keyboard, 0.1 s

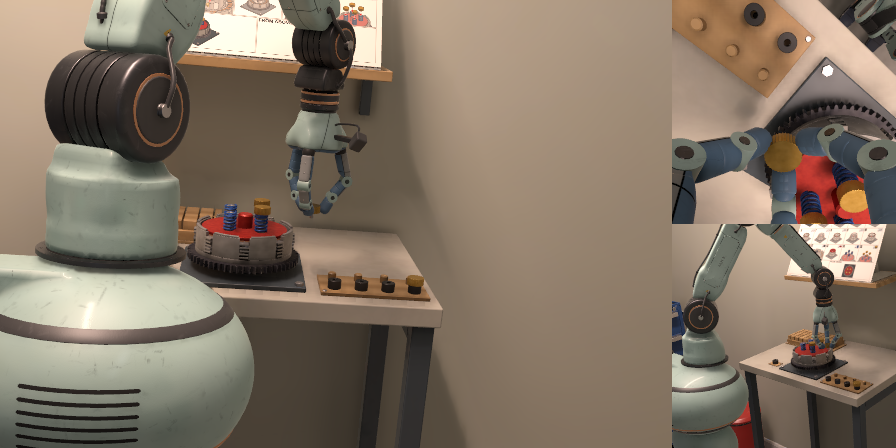R -9 308 1383, 1 100 0, -97 1 -24, 20, tips 0 -18 145, 15 9 145, -16 9 145. Base. Camera 431, 2 24 97, 100 -9 0

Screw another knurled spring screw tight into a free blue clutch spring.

> a24 r7 w7 q8 x14
